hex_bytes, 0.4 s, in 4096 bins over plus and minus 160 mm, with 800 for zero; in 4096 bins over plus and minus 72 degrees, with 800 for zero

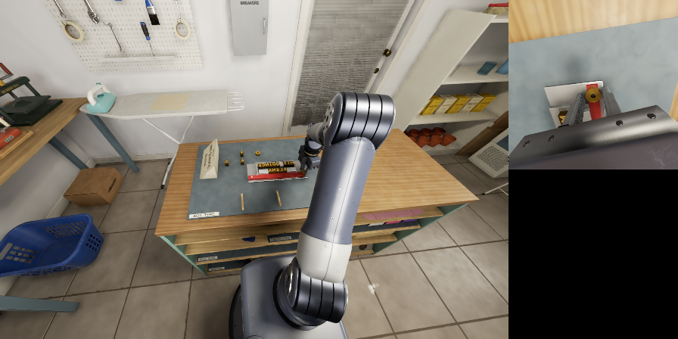R 240 612 529, 0 100 0, 27 0 -96, 35. Base. Head -6 49. Camera 655, 0 75 66, 100 0 0

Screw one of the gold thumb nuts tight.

7FB7F48037F48002E1AF1800800800800800
